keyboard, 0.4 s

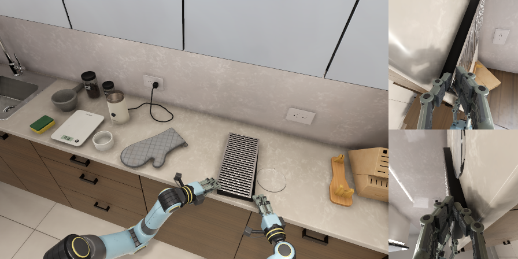R 270 903 522, -18 13 97, 2 99 -13, 0. L 106 900 574, 76 39 52, 33 -92 22, 7. Camera 933, 2 71 70, 100 -2 0

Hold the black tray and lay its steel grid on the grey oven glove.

R> d1 L> a15 r1 w3 x7
